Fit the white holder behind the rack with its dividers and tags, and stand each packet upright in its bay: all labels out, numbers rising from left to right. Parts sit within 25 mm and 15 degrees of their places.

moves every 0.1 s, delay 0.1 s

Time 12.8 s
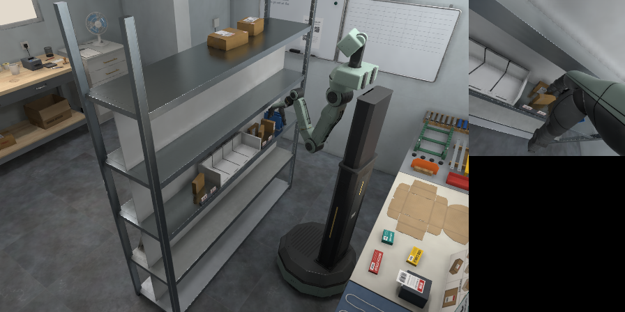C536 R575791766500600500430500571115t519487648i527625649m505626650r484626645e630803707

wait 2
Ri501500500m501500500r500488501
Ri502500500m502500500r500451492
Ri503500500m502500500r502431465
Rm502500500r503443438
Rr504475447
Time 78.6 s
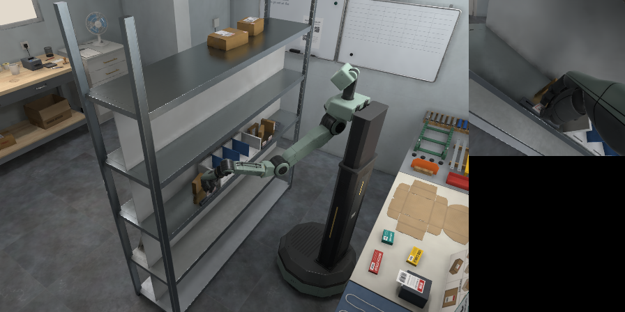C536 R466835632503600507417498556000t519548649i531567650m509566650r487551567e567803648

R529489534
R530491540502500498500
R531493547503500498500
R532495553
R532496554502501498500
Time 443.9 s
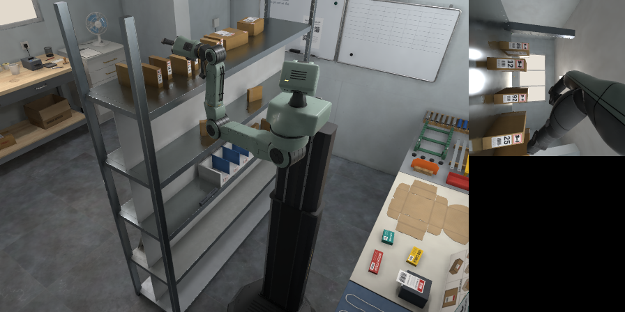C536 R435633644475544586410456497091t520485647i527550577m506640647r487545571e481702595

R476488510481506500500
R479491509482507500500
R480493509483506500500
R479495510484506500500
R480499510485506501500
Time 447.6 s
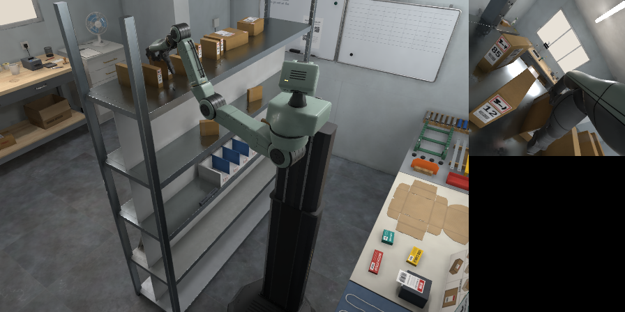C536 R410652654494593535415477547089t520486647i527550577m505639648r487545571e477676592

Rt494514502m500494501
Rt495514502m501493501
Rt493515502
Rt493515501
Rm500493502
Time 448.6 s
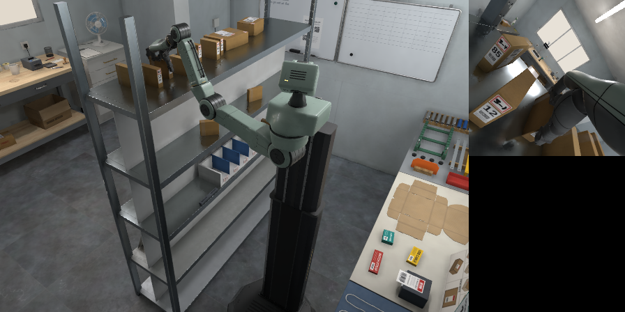C536 R410652654494594535415477547074t512501650i527550577m505638648r487545571e477676592

R501488500
R501476500
R501470499
R502472497501501500500
R506480491505506499500
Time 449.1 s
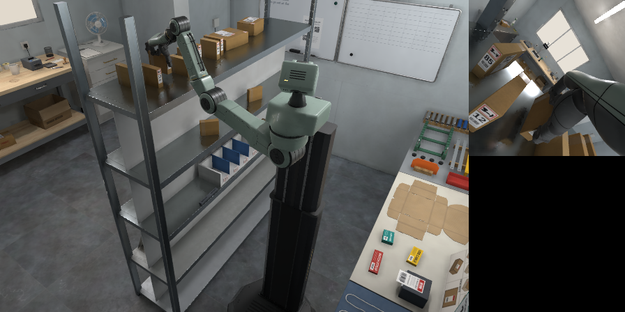C536 R410644654494594535415477547074t515501650i527550577m504638648r487545571e478666591

R509490484509511498500
R513498475510513497500
R517502469510514497500
R521503467510514496500
R527506462509514496500
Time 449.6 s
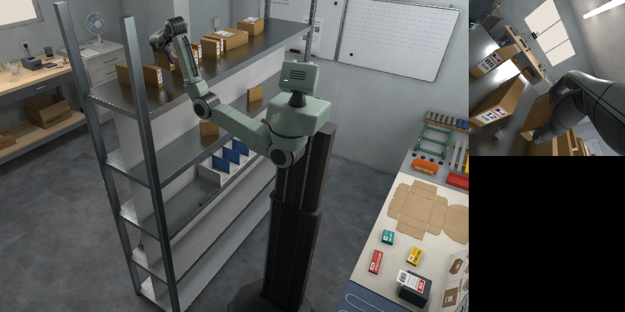C536 R417638645504588548424472559074t515501650i527550577m504638648r487545571e470673582

R531508458509515497500
R532511454509516497500
R533514450508517497500
R534517448508517499500
R534519449507516500500
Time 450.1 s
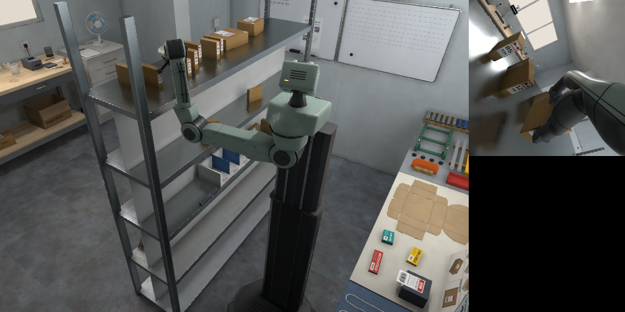C536 R434643623521578559441462571074t515501650i527550577m504638648r487545571e457692563

R534522450506516502500
R534525452505516504500
R531531455503515507500
R527539458502513510500
R521546463500510511500
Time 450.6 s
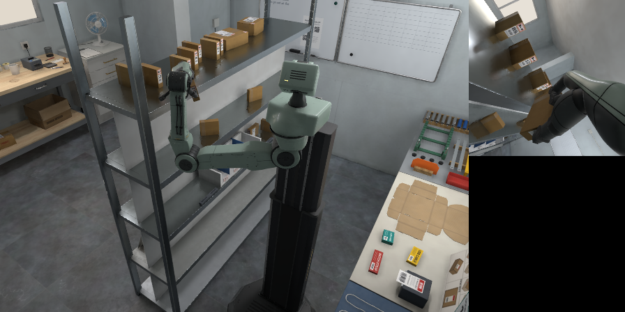C536 R452655596530574560466449579074t515501650i527550577m504638648r487545571e453712537

R516552471498506512500
R512557478497502511500
R509561485497499508500
R506561489496496504500
R504560492496493501500
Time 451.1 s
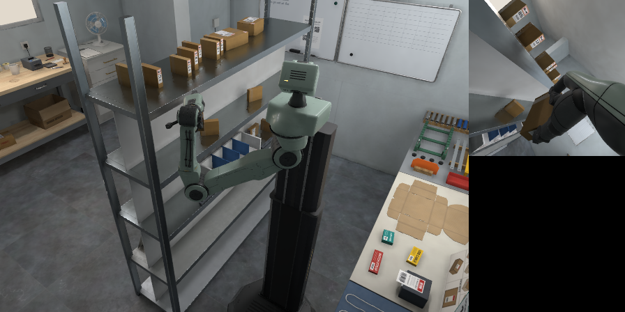C536 R460685581518580557484445582074t515501650i527550577m504638648r487545571e464740524

R502559494496492499500
R502558495496491496500
R502556497497490495500
R501554498497490495500
R501554498497490494500
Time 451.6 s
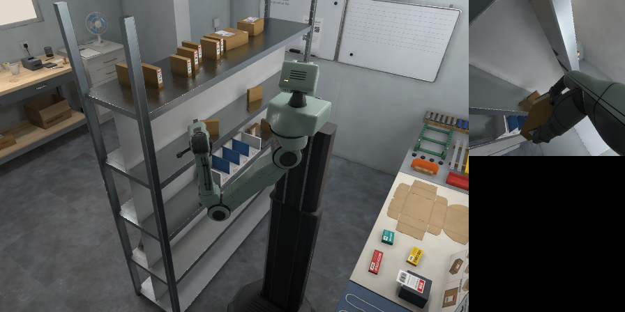C536 R461718578512583555468451581074t515501650i527550577m504638648r487545571e487767523

R501555497497489494500
R501555497497488494500
R502555498497488493500
R502556499498488493500
R502558498497488494500
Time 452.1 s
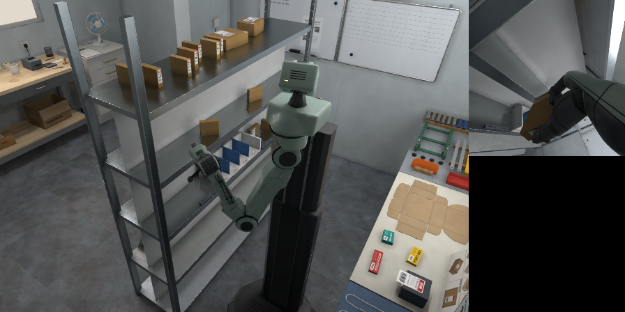C536 R461748577511584553446460574074t515501650i527550577m504638648r487545571e519784524

R502560498497488495500
R503561498497489496500
R503562497496489496500
R503561496496489497500
R504561496496490499500
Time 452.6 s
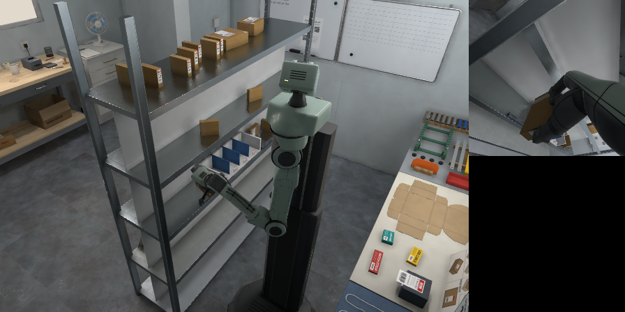C536 R463782576509586550428471563074t515501650i527550577m504638648r487545571e552790522

R504561496495491501500
R503561497494491502500
R500560499494492503500
R497558501494493504500
R492547504494494504500
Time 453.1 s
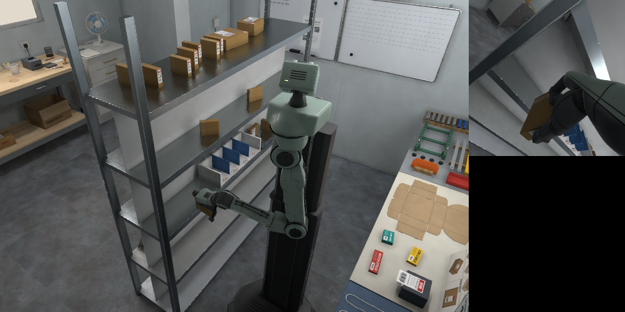C536 R464816574502591542418477552074t515501650i527550577m504638648r487545571e572787517

R486530509495495504500
R486513510497497504500
R492504505
hold
hold
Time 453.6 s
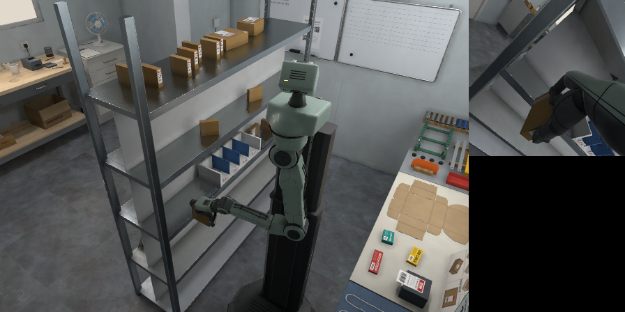C536 R459832576494594535416477548074t515501650i527550577m504638648r487545571e571787515

hold
R500499501
hold
B497500499
B493500499
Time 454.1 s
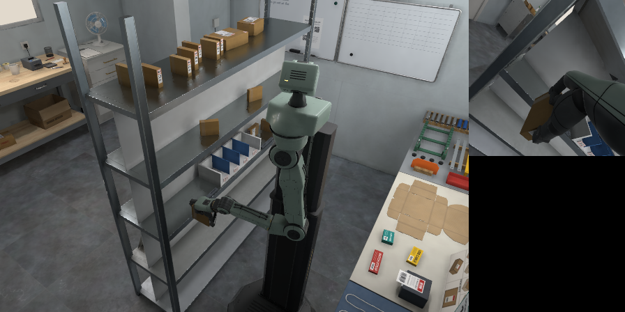C536 R459831576494593535416476548074t515501650i527550577m504638648r487545571e571787515

B489500500
B484500500
B479500499
B474500499
B470500499
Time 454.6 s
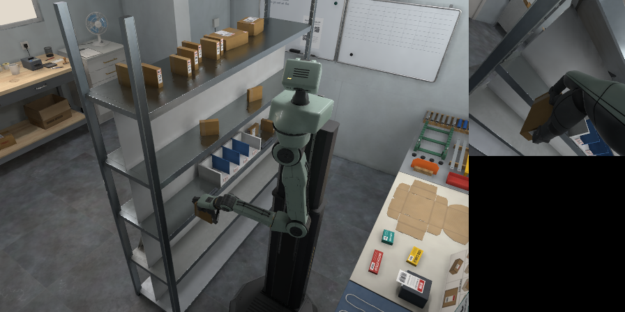C536 R463831582494593535416476548074t515501650i527550577m504638648r487545571e575787521

B466500499
B462500499
B458500499
B455500499
B451500499
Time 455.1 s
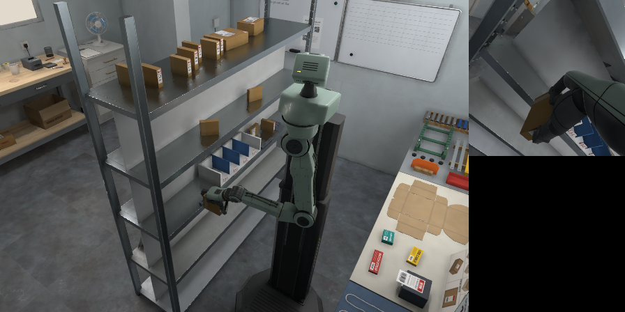C536 R474831599494593535416476548074t515501650i527550577m504638648r487545571e586787537

B448500499
B445500499
B443500499
B440500499
B438500499
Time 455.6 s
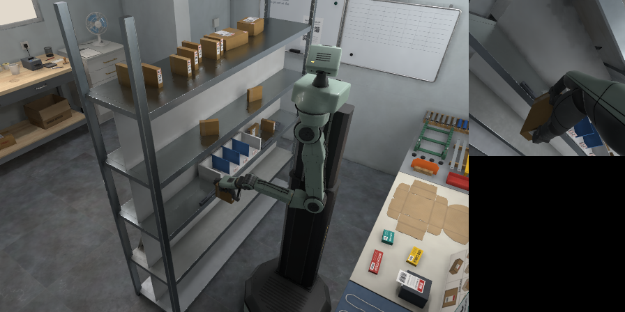C536 R491831623494593535416476549074t515501650i527550577m504638648r487545571e603787561

B437500499
B436500499
B435500498
B434500498
B434500499
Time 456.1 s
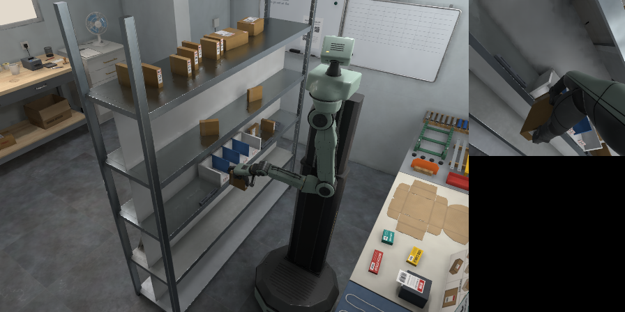C536 R511831652494593535416476549074t515501650i527550577m504638648r487545571e623787590

B435500499
B435500499
B436500499
B437500499
B438500499
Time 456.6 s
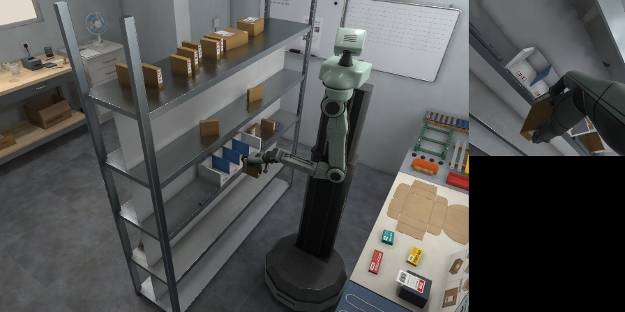C536 R533831682494593535416476549074t515501650i527550577m504638648r487545571e644787619

B440500499
B443500499
B445500499
B447500499
B451500499
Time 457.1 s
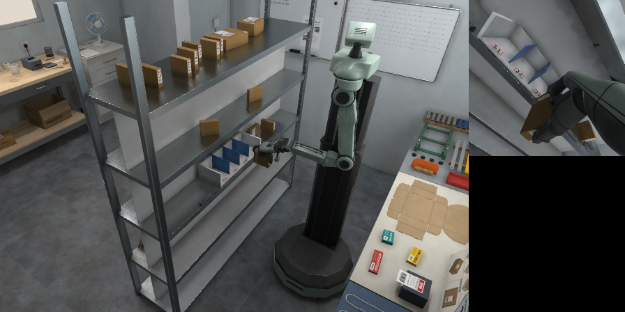C536 R552831709494593535417476550074t515501650i527550577m504638648r487545571e663787646

B455501499
B458501499
B462500501
B466500502
B470500500
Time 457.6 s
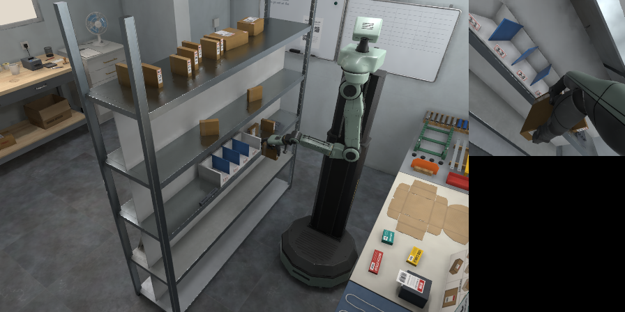C536 R566831730494594535417476550074t515501650i527550577m504638648r487545571e677787666

B474500499
B479500499
B483500500
B488500500
B493500500
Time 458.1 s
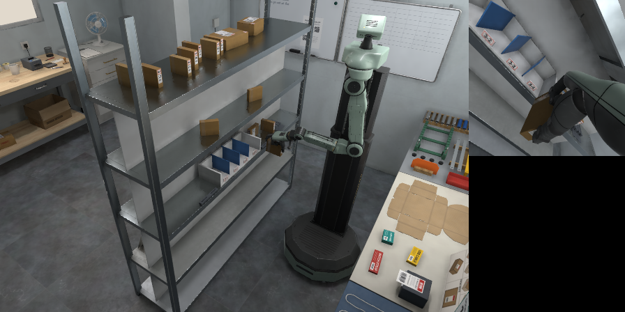C536 R574831741494594535417476550074t515501650i527550577m504638648r487545571e685787677

hold
hold
R498500500
R493500502
R487499505
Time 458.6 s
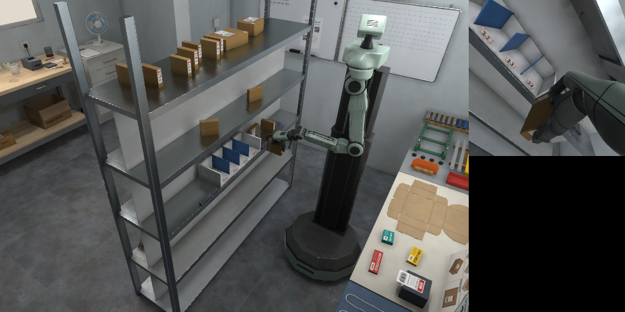C536 R575831742494593535417476550074t515501650i527550577m504638648r487545571e686787678

R482498507500499500500
R481499507
R484500506
R487501506
R493500504500499500500
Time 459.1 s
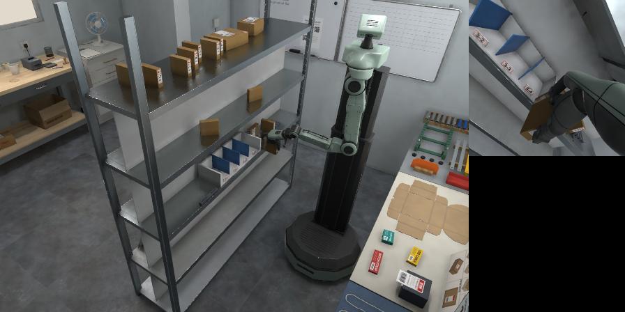C536 R566831746494594535416477550074t515501650i527550577m504638648r487545571e677789682

hold
hold
hold
R491500507499500499500
R481500514498500499500
